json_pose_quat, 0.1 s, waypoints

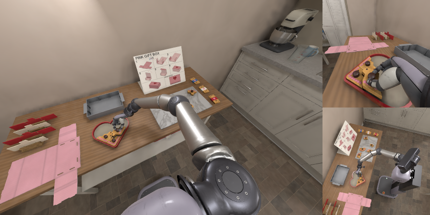R 510 86 56, -56 44 -70, 63 78 0, 9, tips 13 24 104, 13 52 105, 5 38 53, -8 36 48. Base. Camera 120 -33 661, 56 -26 -79, -42 -91 0
{"arm": {"position": [0.510, 0.086, 0.056], "rotation": [0.364, -0.307, -0.870, -0.126], "gripper": 0.009, "thumb": [0.013, 0.024, 0.104], "index": [0.013, 0.052, 0.105], "middle": [0.005, 0.038, 0.053], "ring": [-0.008, 0.036, 0.048]}, "base": [0.000, 0.000, 0.000]}

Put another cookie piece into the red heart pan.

{"arm": {"position": [0.510, 0.084, 0.044], "gripper": 0.000, "thumb": [0.014, 0.031, 0.102], "index": [0.014, 0.045, 0.103], "ring": [-0.008, 0.035, 0.049]}}
